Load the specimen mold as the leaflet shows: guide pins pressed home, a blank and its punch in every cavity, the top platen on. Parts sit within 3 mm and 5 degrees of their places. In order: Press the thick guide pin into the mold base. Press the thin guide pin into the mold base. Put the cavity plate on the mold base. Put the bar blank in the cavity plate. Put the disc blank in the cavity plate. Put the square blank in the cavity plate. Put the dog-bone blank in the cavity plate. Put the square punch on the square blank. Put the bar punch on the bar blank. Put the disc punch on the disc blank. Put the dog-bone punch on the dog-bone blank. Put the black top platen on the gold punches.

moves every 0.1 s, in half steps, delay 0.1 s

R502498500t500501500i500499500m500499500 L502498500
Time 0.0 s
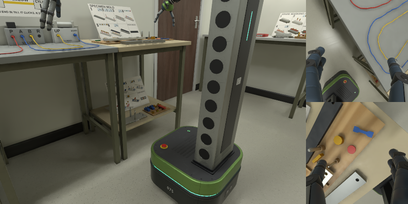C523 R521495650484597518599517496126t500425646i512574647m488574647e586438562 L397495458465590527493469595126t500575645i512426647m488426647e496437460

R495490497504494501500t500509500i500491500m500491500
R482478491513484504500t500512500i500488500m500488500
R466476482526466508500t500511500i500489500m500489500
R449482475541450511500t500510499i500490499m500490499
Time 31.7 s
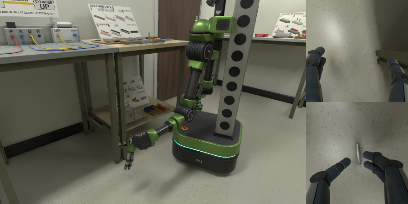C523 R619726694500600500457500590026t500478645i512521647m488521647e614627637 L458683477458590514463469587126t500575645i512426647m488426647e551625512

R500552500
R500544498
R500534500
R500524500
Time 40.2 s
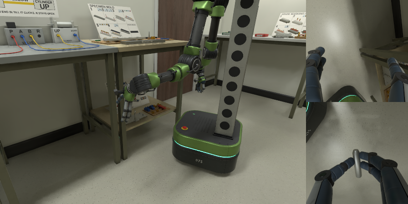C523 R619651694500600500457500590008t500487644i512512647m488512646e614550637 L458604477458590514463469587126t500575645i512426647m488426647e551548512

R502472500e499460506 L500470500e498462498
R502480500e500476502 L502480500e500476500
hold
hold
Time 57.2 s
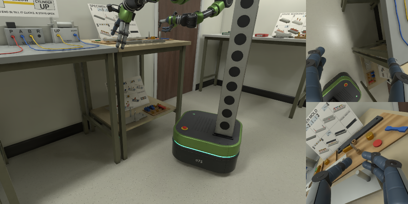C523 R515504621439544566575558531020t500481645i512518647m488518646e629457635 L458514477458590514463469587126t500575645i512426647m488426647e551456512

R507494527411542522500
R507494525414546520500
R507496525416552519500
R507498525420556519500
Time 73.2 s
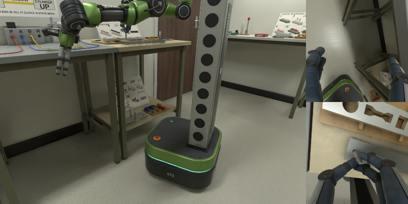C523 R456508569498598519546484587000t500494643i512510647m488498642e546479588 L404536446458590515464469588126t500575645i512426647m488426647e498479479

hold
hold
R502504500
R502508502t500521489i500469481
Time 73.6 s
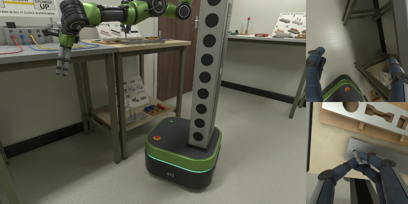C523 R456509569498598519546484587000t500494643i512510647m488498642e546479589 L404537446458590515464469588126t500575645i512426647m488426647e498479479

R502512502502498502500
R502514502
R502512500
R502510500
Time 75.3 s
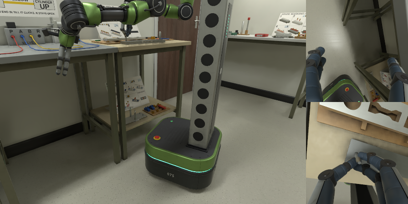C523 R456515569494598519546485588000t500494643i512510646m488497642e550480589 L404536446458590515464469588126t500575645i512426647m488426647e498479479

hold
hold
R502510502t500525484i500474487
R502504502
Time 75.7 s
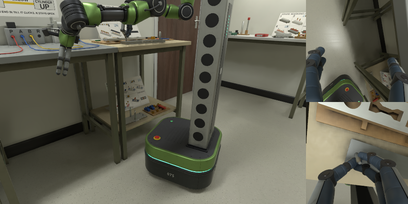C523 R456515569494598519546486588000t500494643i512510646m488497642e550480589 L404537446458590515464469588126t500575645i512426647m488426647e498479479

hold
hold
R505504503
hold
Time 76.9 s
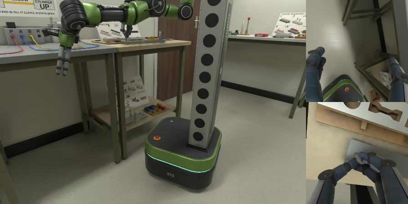C523 R456515569495598519546485588000t500494643i512511647m488498642e550480589 L404537446458590515464469588126t500575645i512426647m488426647e498479479

Rt500501500i500499500m500499500
Rt500499500i500501500m500501500
Rt500498500i500503500m500502500
Rt500497499i500503499m500503499
Rt500493500i500506499m500512501
Rt500492501i500506499m500515503
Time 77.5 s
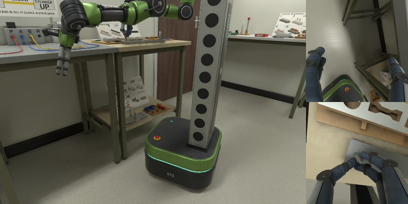C523 R456515569495598519546485588001t500490643i512515647m488502642e550480589 L404537446458590515464469588126t500575645i512426647m488426647e498479479

Rt500492502i500503500m500514504
Rm500510503
Rt500497502
Rt500498501
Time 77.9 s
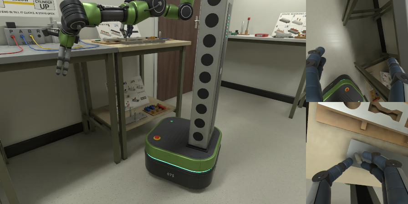C523 R456515569494598519546485588018t500482645i512519647m488516646e550480589 L404537446458590515464469588126t500575645i512426647m488426647e498479479

Rm500502501
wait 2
R504476501t500491500i500508500m500508500
R502452502498496500500t500483500i500516500m500517500
R497430507497482507500t500477500i500523500m500523500
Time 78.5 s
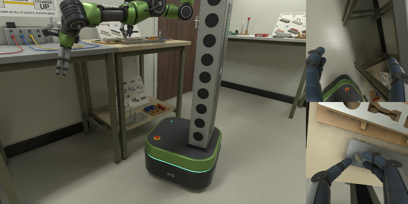C523 R456512569494598519545486588032t500475646i512524647m488524647e549480589 L404537446458590515464469588126t500575645i512426647m488426647e498479479

R492424514496462513500
R486440523498440523500
R482462534501422528500
R479486542508412533500
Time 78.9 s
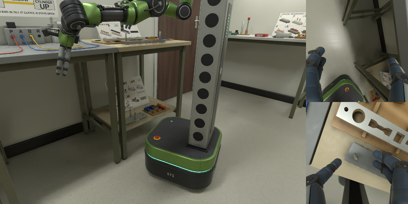C523 R454502572479597514519490598066t500458645i512541647m488541647e548480590 L404537446458590515464469588126t500575645i512426647m488426647e498479479

R480500544512410534500
R480510546521410537500
R482516544529412537500
R483520542537414536500
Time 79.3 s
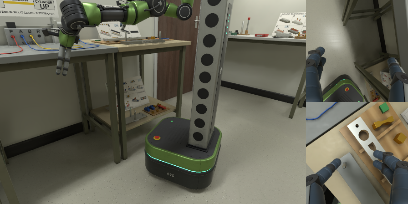C523 R450502579458590507477482596067t500457645i512542647m488541647e550480591 L404537446458590515464469588126t500575645i512426647m488426647e498479479

R485522539543416535500
R486524535550418531500
R487524531556420528500
R489520526559422522500
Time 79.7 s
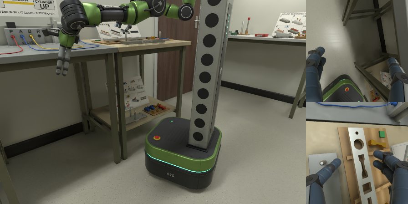C523 R446506585438579503443453568067t500457645i512542647m488541647e553480592 L404537446458590515464469588126t500575645i512426647m488426647e498479479

R490516522564424517500
R489510520567424510500
R489508520568426506500
R491504520569426500500
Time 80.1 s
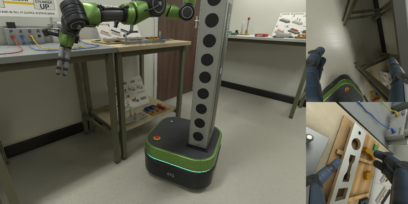C523 R443508589430571501429430510067t500457645i512542647m488541647e553480592 L404537446458590515464469588126t500575645i512426647m488426647e498479479

R493502519568426494500
R493500519567426488500
R495500517566426482500
R499500516563426476500
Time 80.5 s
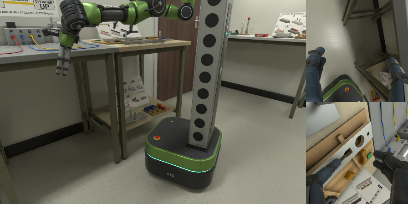C523 R442509592434575499434441455067t500457645i512542647m488541647e550480591 L404537446458590515464469588126t500575645i512426647m488426647e498479479

R501500516560426471500
R503500516557424465500
R507500515552424464500
R509500517548420463500
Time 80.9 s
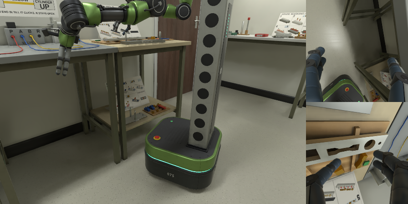C523 R442509594446584499451468419067t500457645i512542647m488541647e547480590 L404537446458590515464469588126t500575645i512426647m488426647e498479479

R511498516544418462500
R513498518538416461500
R515498518534414461500
R520500521527412460500
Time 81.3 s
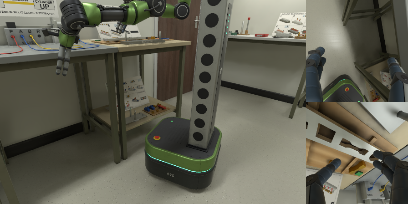C523 R444510597466594500491497400067t500457645i512542647m488541647e544479589 L404537446458590515464469588126t500575645i512426647m488426647e498479479

R522502522523410461500
R525504524516410465500
R524506522510414468500
R520510519506428475500
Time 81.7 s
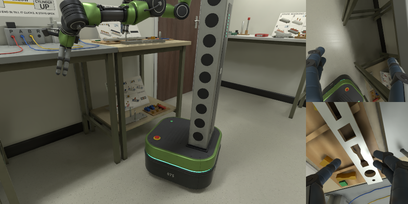C523 R448511601490600500547505412067t500457645i512542647m488541647e545479590 L404537446458590515464469588126t500575645i512426647m488426647e498479479

R517514515505446481500
R512512510502466487500
hold
hold
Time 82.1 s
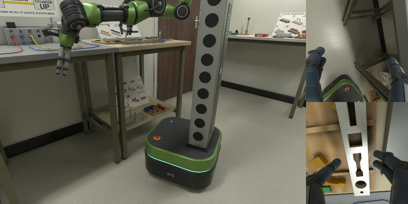C523 R450513602500600500568501426067t500457645i512542647m488541647e546479591 L404537446458590515464469588126t500575645i512426647m488426647e498479479

hold
hold
R502510502
R500520502
R502530502
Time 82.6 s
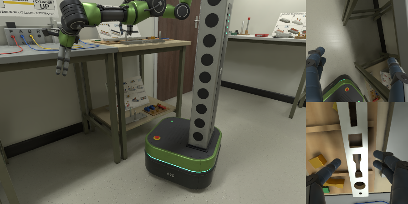C523 R450513602500600500568500427067t500457645i512542647m488541647e546479591 L404537446458590515464469588126t500575645i512426647m488426647e498479479

R502532502
R502530502
R502524502
R502516502
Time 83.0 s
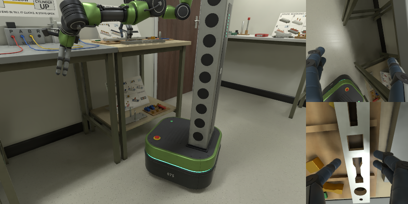C523 R450518603500600500568500427067t500457645i512542647m488541647e547480591 L404537446458590515464469588126t500575645i512426647m488426647e498479479

hold
hold
hold
hold
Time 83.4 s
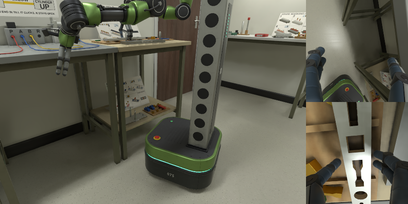C523 R450520603500600500568500427067t500457645i512542647m488541647e547480591 L404537446458590515464469588126t500575645i512426647m488426647e498479479

Rt500505500i500495500m500495500
hold
Rt500505500
Rt500505500i500495500m500495500
Rt500505500i500495500m500495500
Rt500505500i500495500m500495500
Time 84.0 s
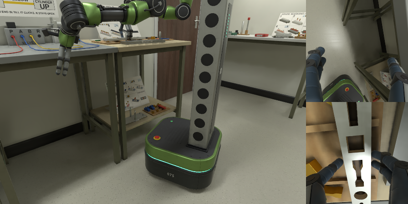C523 R450520603500600500568500427057t500463645i512537647m488537647e547480591 L404537446458590515464469588126t500575645i512426647m488426647e498479479

Rt500501500i500499500m500499500
Rt500512497i500490498m500490498
Rt500525492i500481495m500481495
Rt500534487i500473492m500473492
R502494500
R502490500i500472492m500472492
R502482500
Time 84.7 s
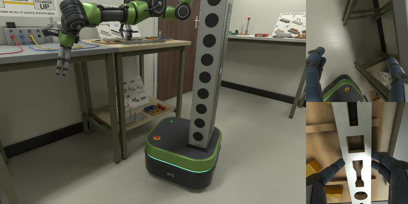C523 R450520603500600500568500427049t500468644i512534646m488534646e547480591 L404537446458590515464469588126t500575645i512426647m488426647e498479479

R502476502
R502470502
R502466502
R502468500
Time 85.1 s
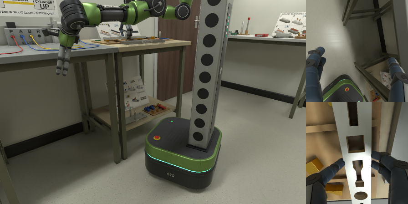C523 R450518603500600500568500427049t500468644i512534646m488534646e547480591 L404537446458590515464469588126t500575645i512426647m488426647e498479479

hold
R502486500
hold
hold
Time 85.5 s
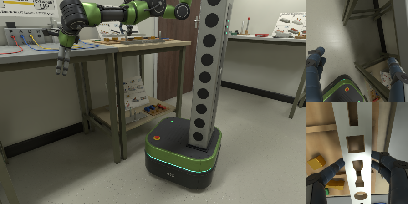C523 R450514603500600500568500427049t500468644i512534646m488534646e546479591 L404537446458590515464469588126t500575645i512426647m488426647e498479479

hold
R504476501
R510452500500502500500
R524422496
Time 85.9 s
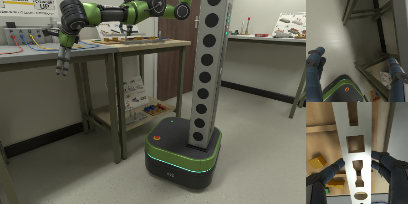C523 R450513603500600500568500427049t500468644i512534646m488534646e546479591 L404537446458590515464469588126t500575645i512426647m488426647e498479479

R541406491498504500500
R572414481498504500500
R597432474498506498500
R619458470500506498500
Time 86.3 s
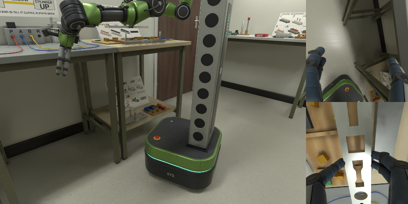C523 R457499601499600500566500425049t500468644i512534646m488534646e547480591 L404537446458590515464469588126t500575645i512426647m488426647e498479479

R626478469500506498500
R621506470500506498500
R607528474
R574544482
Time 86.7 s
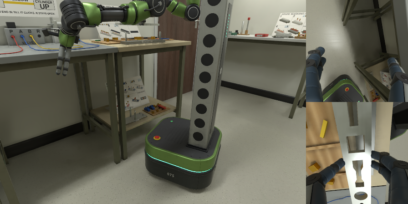C523 R476497596500600500564500423049t500468644i512534646m488534646e562481591 L404537446458590515464469588126t500575645i512426647m488426647e498479479

R543546490500502498500
R520532496
R508516499
R504504499
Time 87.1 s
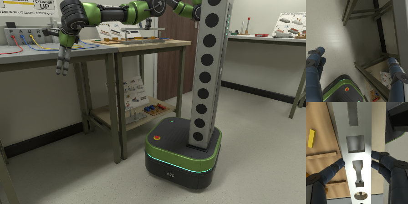C523 R484504594501600500563499422049t500468644i512534646m488534646e574481593 L404537446458590515464469588126t500575645i512426647m488426647e498479479

hold
hold
hold
R503498504
R501502504
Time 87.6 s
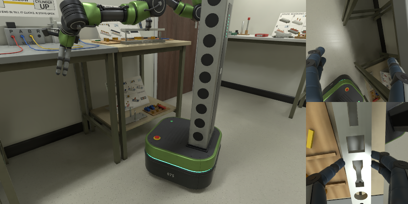C523 R484505594501600499563499422049t500468644i512534646m488534646e574481593 L404537446458590515464469588126t500575645i512426647m488426647e498479479

R501504504500498500500
R500506502
R502508502
R502512502
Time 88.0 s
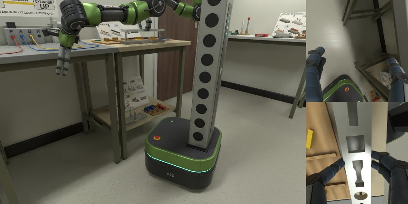C523 R483506594501600499564499423049t500468644i512534646m488534646e574480593 L404537446458590515464469588126t500575645i512426647m488426647e498479479

R504512501
R504512499
hold
R502502500
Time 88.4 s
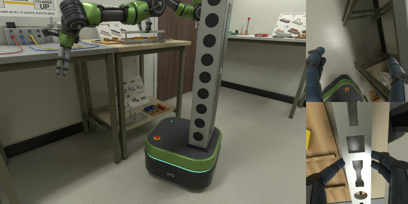C523 R483509594501600499564499423049t500468644i512534646m488534646e575480593 L404537446458590515464469588126t500575645i512426647m488426647e498479479

hold
hold
hold
R502510502
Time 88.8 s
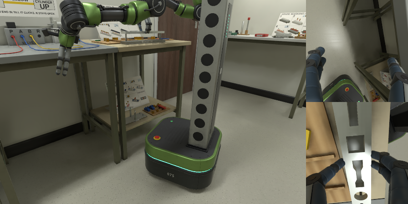C523 R483509594501600499564499423049t500468644i512534646m488534646e575480594 L404537446458590515464469588126t500575645i512426647m488426647e498479479

R502522502
R504534499
R504536499
R504536499
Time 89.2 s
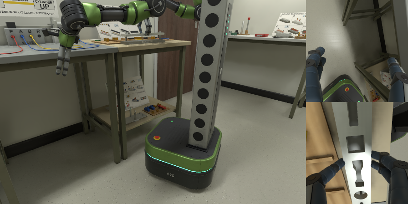C523 R483514594501600500564499423049t500468644i512534646m488534646e577480594 L404537446458590515464469588126t500575645i512426647m488426647e498479479

R504536499
R502528500
R502518502
R502508502
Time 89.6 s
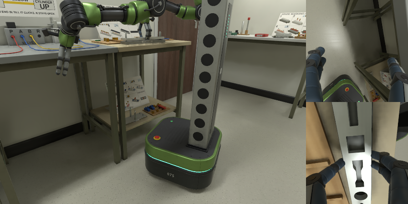C523 R483520594501600500564499423049t500468644i512534646m488534646e578480594 L404537446458590515464469588126t500575645i512426647m488426647e498479479

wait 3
R502498500t500524493i500479495m500479495
Rt500508499i500493499m500493499
Rt500499500i500501500m500501500
Rt500498500i500502500m500502500
Rt500497500i500503500m500503500
Rt500497500i500504500m500504500
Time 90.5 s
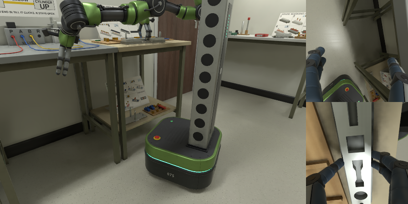C523 R483520594501600500564499423055t500464645i512537647m488536647e578480594 L404537446458590515464469588126t500575645i512426647m488426647e498479479

Rt500494500i500505500m500505500
Ri500503500m500503500
Rt500496501
hold
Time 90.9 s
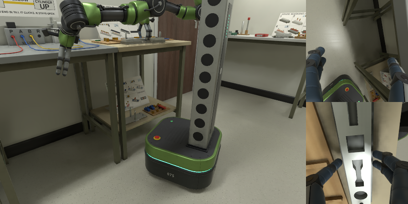C523 R483520594501600499564499423065t500458645i512540647m488540647e578480594 L404537446458590515464469588126t500575645i512426647m488426647e498479479

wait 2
R502480502
R501460506500502502500
R496438523503510514500
R488428547503520526500
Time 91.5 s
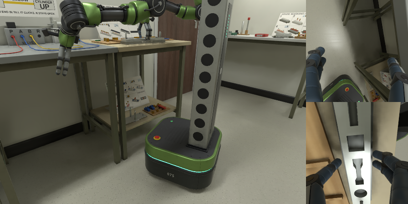C523 R483517594500600500563500422065t500458646i512540647m488540647e578480594 L404537446458590515464469588126t500575645i512426647m488426647e498479479

R479438575504534536500
R469458597505544538500
R461478611502552520500
R456492618498554500500
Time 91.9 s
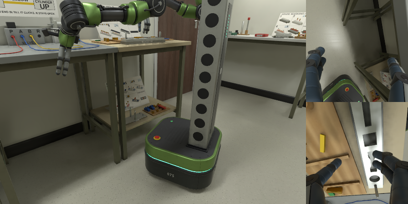C523 R479507607482598503546511412065t500458646i512540647m488540647e578480592 L404537446458590515464469588126t500575645i512426647m488426647e498479479

R456510614494550479500
R458526603490544467500
R471538574490530469500
R484540546494518481500
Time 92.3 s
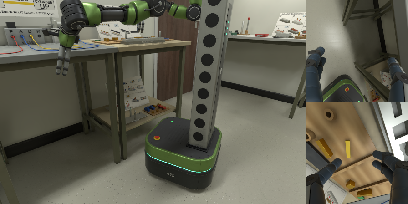C523 R471510624493600503521504402065t500458646i512540647m488540647e558481593 L404537446458590515464469588126t500575645i512426647m488426647e498479479

R496530521498508490500
hold
R502506502
hold
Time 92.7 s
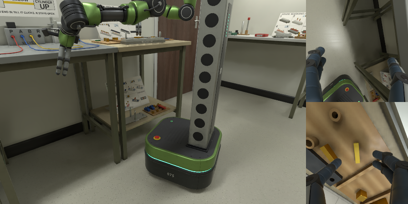C523 R470514628500600501516501401065t500458646i512540647m488540647e555481593 L404537446458590515464469588126t500575645i512426647m488426647e498479479

hold
hold
R502502502t500508500i500492500m500492500
R500504502t500512500i500488500m500488500
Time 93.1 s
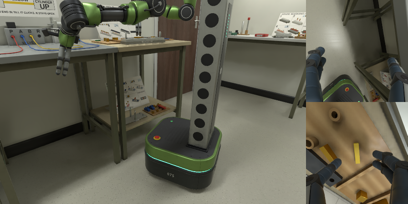C523 R470515628500600501516501401065t500458646i512540647m488540647e555481593 L404537446458590515464469588126t500575645i512426647m488426647e498479479

R500510502t500512500i500488500m500488500
R500514502t500512500i500488500m500488500
R502518502t500513500i500488500m500488500
R502520502t500513500i500488500m500488500
